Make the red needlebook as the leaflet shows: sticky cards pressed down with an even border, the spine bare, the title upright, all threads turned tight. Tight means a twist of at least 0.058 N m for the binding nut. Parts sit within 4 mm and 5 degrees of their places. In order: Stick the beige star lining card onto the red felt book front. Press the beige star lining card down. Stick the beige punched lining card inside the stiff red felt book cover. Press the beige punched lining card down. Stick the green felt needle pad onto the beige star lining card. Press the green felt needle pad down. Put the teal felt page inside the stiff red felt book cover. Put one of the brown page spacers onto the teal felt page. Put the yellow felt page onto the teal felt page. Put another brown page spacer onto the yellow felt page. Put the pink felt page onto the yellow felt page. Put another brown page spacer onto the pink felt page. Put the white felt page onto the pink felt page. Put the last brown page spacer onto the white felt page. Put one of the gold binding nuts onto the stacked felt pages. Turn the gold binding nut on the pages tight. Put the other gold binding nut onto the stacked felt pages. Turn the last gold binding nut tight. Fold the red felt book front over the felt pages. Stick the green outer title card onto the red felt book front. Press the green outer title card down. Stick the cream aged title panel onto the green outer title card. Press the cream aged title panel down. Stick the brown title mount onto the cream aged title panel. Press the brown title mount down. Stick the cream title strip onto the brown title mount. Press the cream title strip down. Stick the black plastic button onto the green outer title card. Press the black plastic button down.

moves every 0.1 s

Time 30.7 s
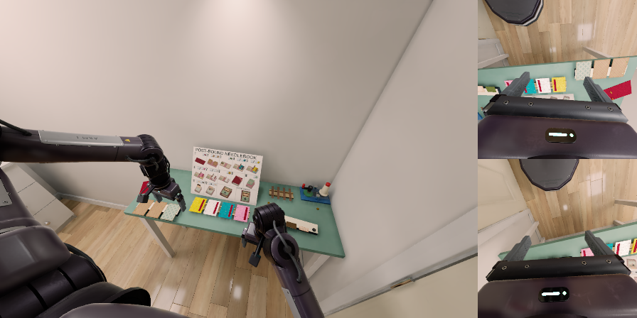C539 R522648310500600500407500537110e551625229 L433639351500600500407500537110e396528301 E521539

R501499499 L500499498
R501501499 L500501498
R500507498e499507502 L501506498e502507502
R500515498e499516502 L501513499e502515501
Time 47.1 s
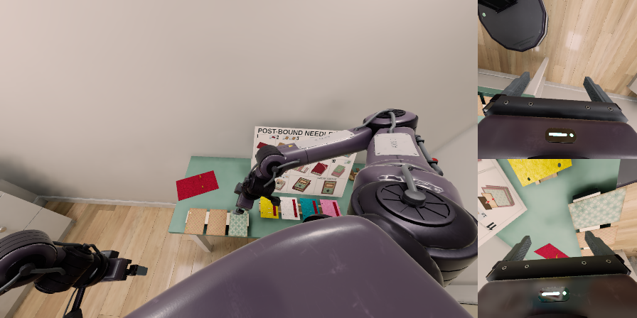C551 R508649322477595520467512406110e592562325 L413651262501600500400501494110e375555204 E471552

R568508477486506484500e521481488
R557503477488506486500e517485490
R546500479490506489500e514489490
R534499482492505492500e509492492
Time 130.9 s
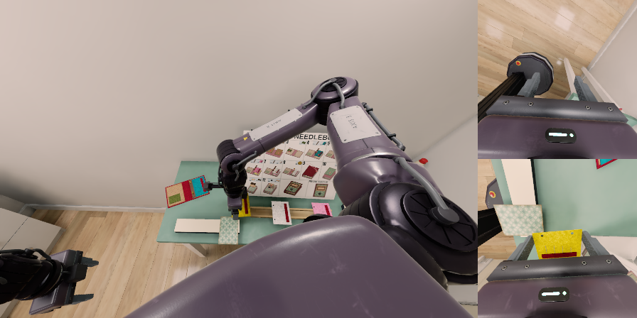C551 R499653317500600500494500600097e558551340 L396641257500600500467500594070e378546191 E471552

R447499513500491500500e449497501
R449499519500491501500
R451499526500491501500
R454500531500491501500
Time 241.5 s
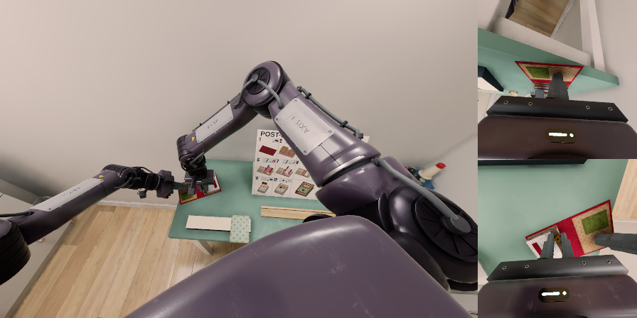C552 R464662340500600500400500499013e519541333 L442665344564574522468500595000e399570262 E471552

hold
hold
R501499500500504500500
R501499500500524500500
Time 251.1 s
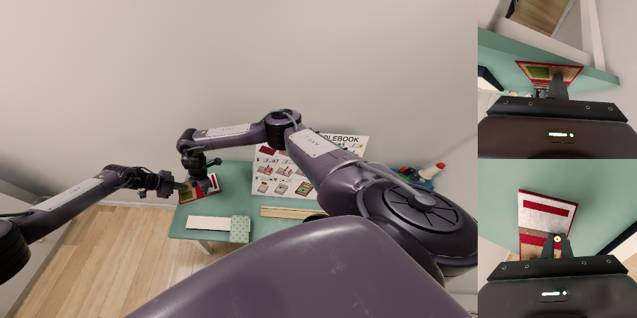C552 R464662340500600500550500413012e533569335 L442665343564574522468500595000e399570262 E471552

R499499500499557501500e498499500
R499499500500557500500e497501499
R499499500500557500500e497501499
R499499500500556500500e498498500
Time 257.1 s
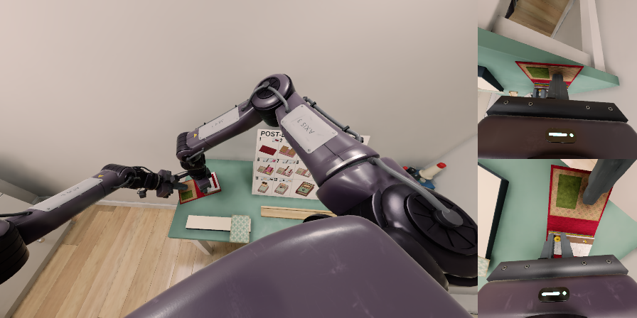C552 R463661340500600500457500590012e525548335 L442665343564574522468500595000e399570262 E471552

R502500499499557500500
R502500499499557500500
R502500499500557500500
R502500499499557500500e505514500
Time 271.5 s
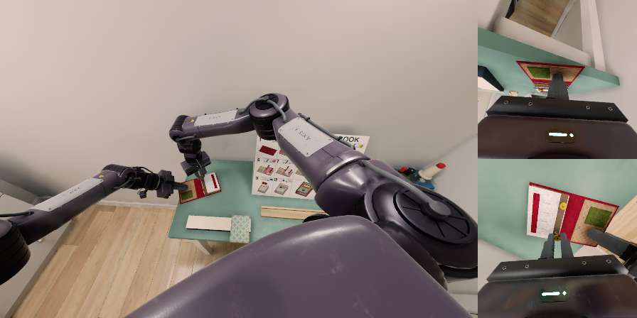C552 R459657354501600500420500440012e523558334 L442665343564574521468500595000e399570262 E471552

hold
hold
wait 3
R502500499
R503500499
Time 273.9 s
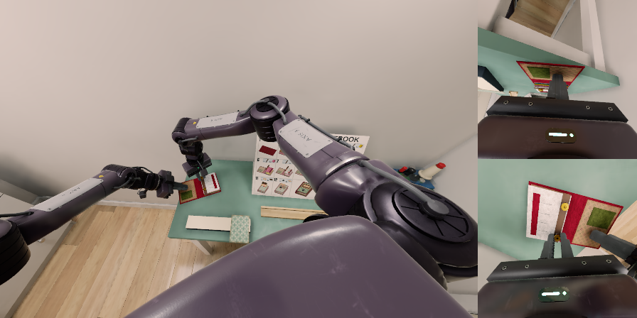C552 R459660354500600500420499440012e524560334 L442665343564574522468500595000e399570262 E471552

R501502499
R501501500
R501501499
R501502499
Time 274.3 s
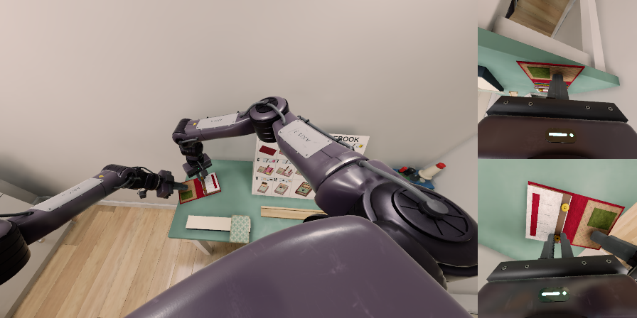C552 R459661354500600500420500440012e524560334 L442665343564574522468500595000e399570262 E471552

R501502499
R501502500
R501499499 L501499499500500500500
hold
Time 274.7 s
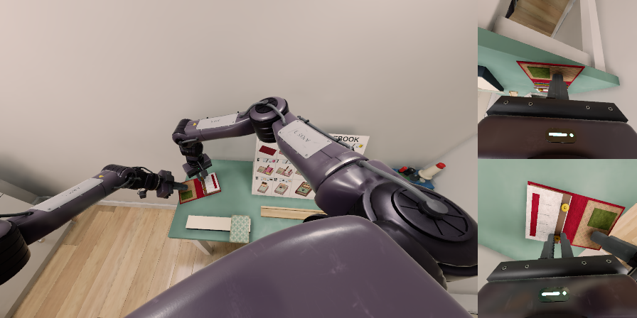C552 R459661354500600500420500440012e524560334 L442665343564574522468500595000e399570262 E471552

hold
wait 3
R501500500 L501501499
R501500500501500500500 L501503499
hold
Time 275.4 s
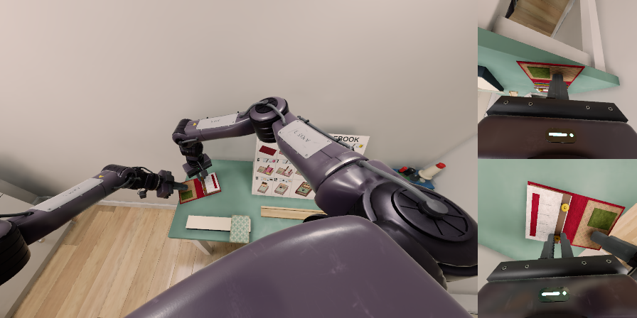C552 R459661354500600500420500440012e524560334 L442665344564574522468500595000e399570262 E471552

L501503499
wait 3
R501500499500500500510
R501500499500500500509
hold
hold
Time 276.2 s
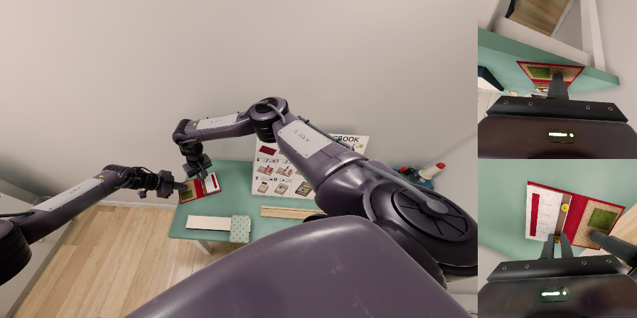C551 R459661354500600501420500441012e524560334 L442665344564573522468500595000e399570262 E471552

hold
hold
R501500500500496500500
R501500500500476500500
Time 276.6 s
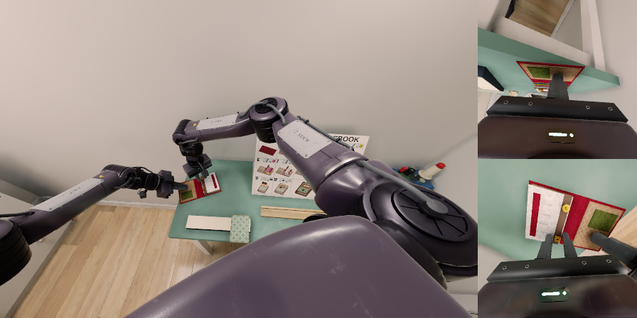C552 R459662354500600500425500434021e523560334 L442665344564573522468500595000e399570262 E471552

R501499500500455500500
R500499499500447500500
R501499499500446500500e489485498
R501499499500445500500
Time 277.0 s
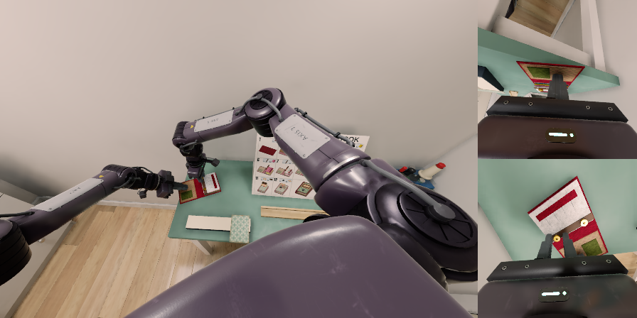C552 R459662354500600500485500401021e521555334 L442665344564573522468500595000e399570262 E471552

R501499500501445500500
R501500500501445500500
R501500500500445500500e495500498
R501499499500445500500e499505500
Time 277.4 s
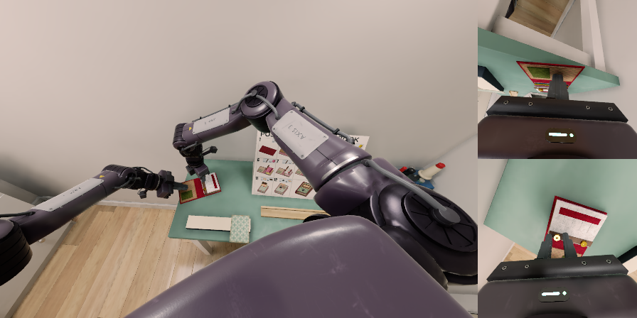C551 R459662354500600500572500431021e519551333 L442665344564573522468500595000e399571262 E471552

R502500499500445500500e498504500
R501500499500445500500e497503499
R501499500500445500500e497502499
R501499500500445500500e496501499
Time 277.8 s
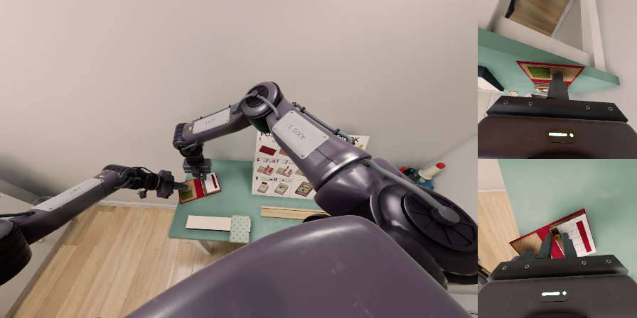C552 R459662354500600500600500509021e519551333 L442665344564573522468500595000e399571262 E471552

R501500500500445500500e496503499
R501500499500445500500e498502498
R501500499500445500500e498502498
R501499500500446501500e500503500
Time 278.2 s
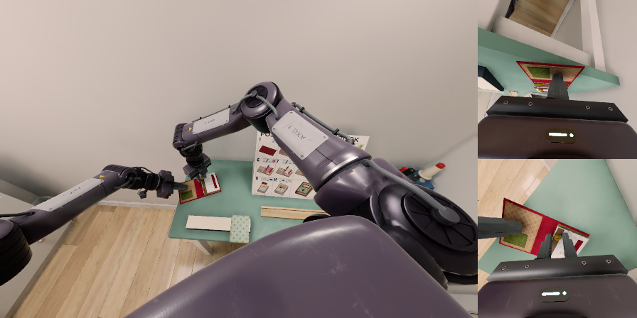C552 R459662354500600500560500580021e519551333 L442665344564573522468500595000e399571262 E471552

R501500500500445501500e499502500
R501500500500445500500e496503499
R500499499500445500500e497502498
R501499499500445500500e497502499
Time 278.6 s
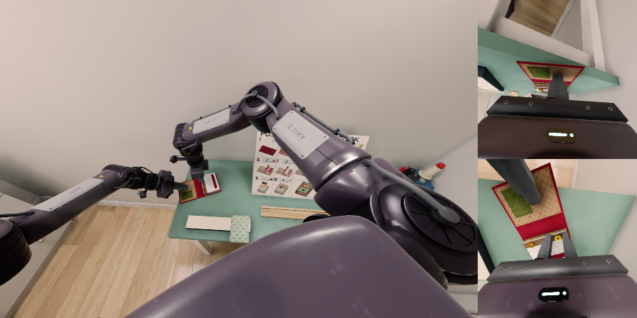C552 R459662354500600500479500598021e519551333 L442665344564573522468500595000e399571262 E471552

R501500499500445500500e497502498
R501500499500445500500
R501499500500445500500
R501499500500445500500
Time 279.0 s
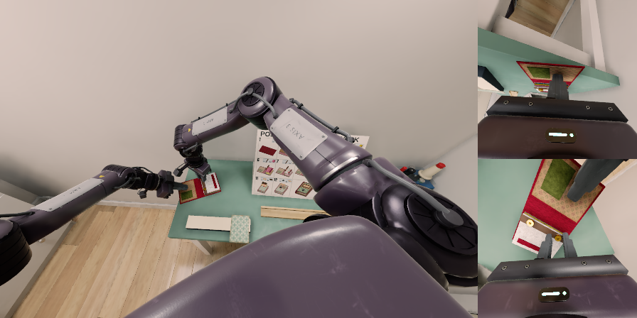C552 R459662354500600500413500549021e517548332 L442665344564573522468500595000e399571262 E471552

R501500499500449500479
R501499500500469500500
R501499499
R501500499500499500500
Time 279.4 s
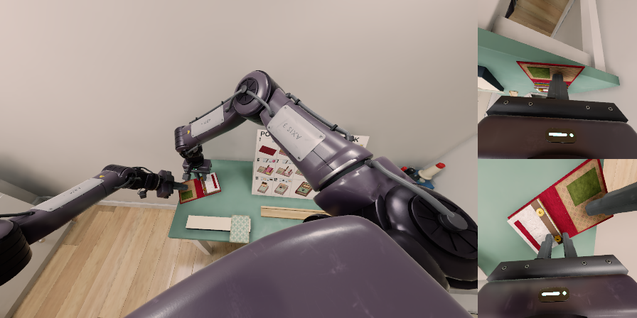C551 R459662354500600500401500512016e514545331 L442665344564573522468500595000e399571262 E471552

hold
hold
R502500500500504500500
R502500500500524500500
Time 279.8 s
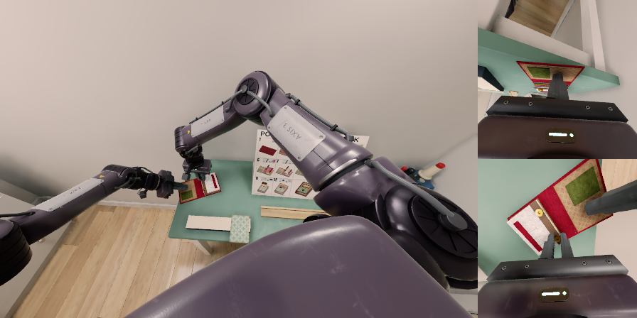C551 R459662354500600500402500520012e515545331 L442665344564573522468500595000e399571262 E471552

R502500500500546500500
R502500500500555500500
R502500500500556500500
R502500500500556500500
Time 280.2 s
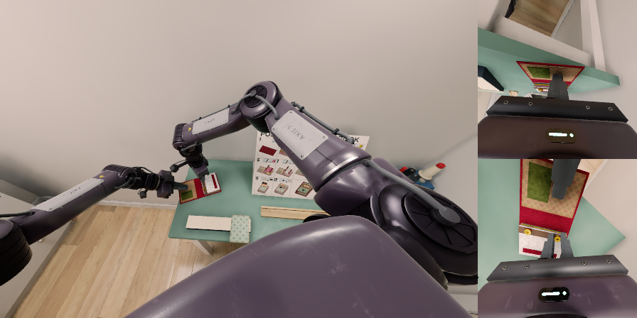C552 R459662354500600500448500586012e518551333 L442665344564573522468500595000e399571262 E471552

R502500499500556500500
R502500499500556500500
R502500500500556501500 L500503499
R502500499500556501500
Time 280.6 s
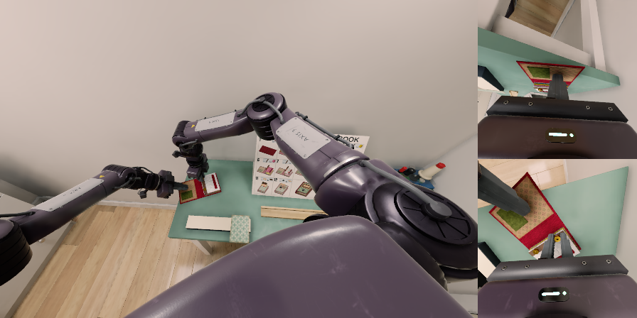C552 R459662354500600500532500595012e522558334 L442665344565573522468500595000e399571262 E471552

R502500499500556500500
R501500499500556500500
R501500499500556500500
R501499499499556500500
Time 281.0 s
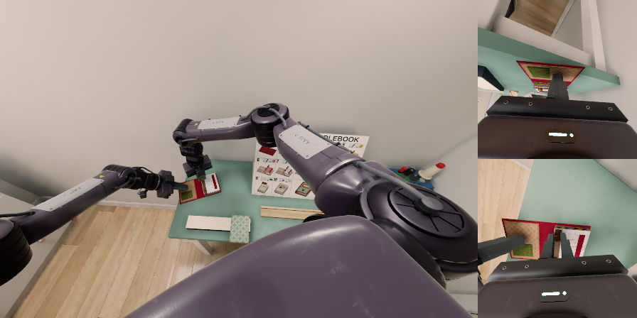C552 R459662354500600501588500547012e524564334 L442665344565573521468500595000e399571262 E471552

R501499499499556500500
R500500499500556500500
R500500499500556500500
R500499499500556501500
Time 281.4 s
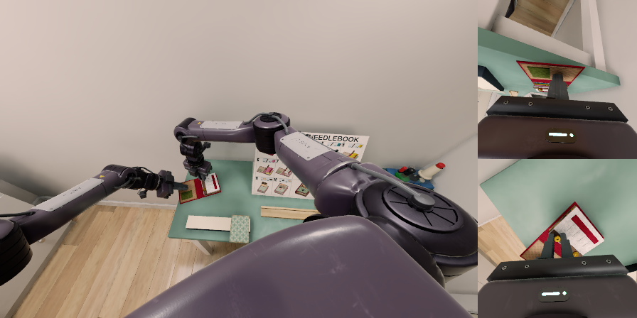C552 R459662354501600501588500453012e525570332 L442665344564573521468500595000e399571262 E471552

R500499499500556501500
R500500499500556501500e497503499
R499500499500556500500
R499499499500556500500e497500498
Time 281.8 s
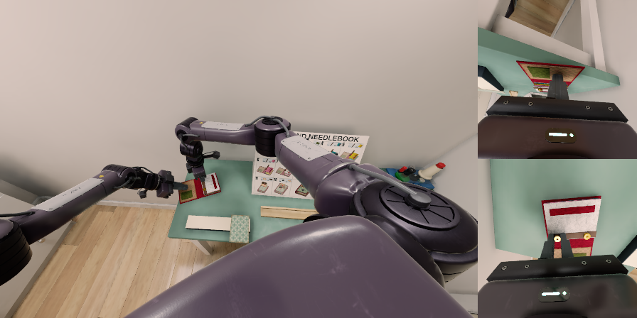C551 R459662354501600500521500402012e526572332 L442665344564573522468500595000e399571262 E471552

R499499499500557501500e498498500
R499499500500556501500e498499499
R499499500500556501500e497500499
R500499499500556500500
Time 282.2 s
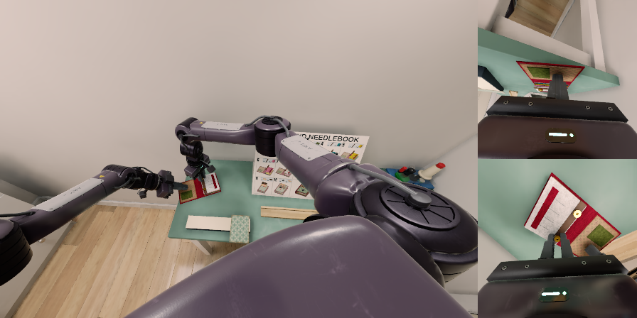C552 R459662354500600500448500415012e526572332 L442665344564573522468500595000e399571262 E471552

R500499499500556500500e498502498
R501500499500556501500e498500500
R501499500500552501500
R501499500500532500500
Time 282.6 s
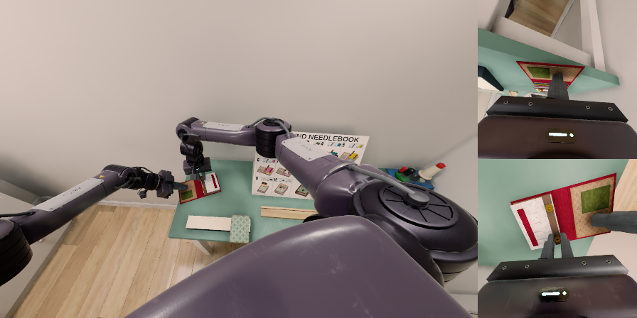C552 R459662354500600500401500487012e526574331 L442665344564573522468500595000e399571262 E471552

R501500500500511500500
hold
hold
R502499500501500500510
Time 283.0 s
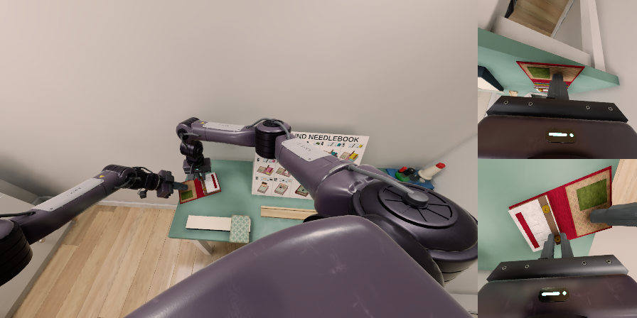C551 R459662354500600500400500492012e526574331 L442665344564573522468500595000e399571262 E471552

R502499500501500500509
hold
hold
hold
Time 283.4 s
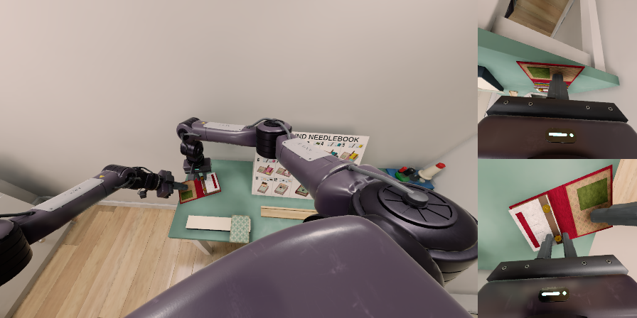C552 R459662354500600501400500492021e527574331 L442665344564573522468500595000e399571262 E471552

hold
R500500499500496500500
R500499498500476500500
R501499499500455500500
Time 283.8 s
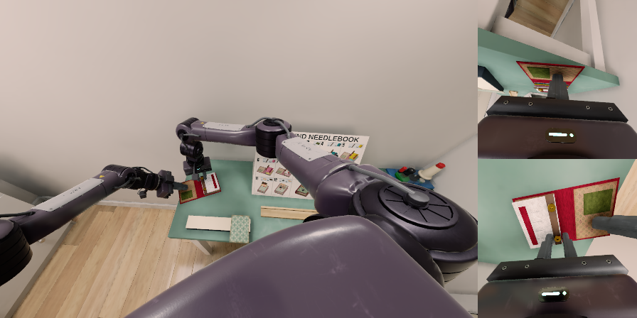C552 R459662354500600501403500476021e527574331 L442665344564573522468500595000e399571262 E471552

R501499500500447500500
R500499499500445500500
R500499499500445500500e493487502
R501499499500445500500
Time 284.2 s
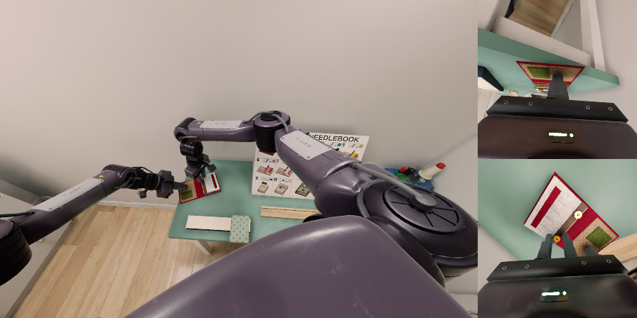C552 R459662354500600500453500412021e525569333 L442665344564573522468500595000e399570262 E471552

R501499499501445500500
R501500499501445500500
R501500499500445500500
R501499500500445500500e491486500
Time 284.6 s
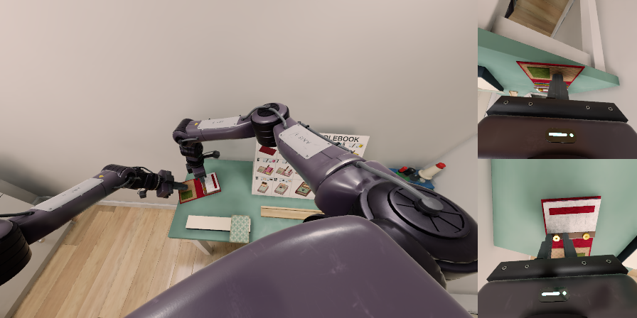C552 R459662354500600500545500411021e524564334 L442665344564573522468500595000e399570262 E471552

R501499500500445500500
R501499499500444500500
R501499498500445500500
R501499500501445500500
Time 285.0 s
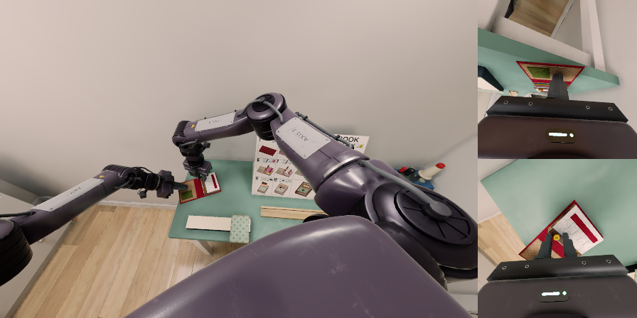C552 R459662354500600500597500475021e522558334 L442665344564573522468500595000e399571262 E471552

R501499500500445500500e491486497
R500499499500445500500
R500499499500445500500
R501500499500445500500e496497497
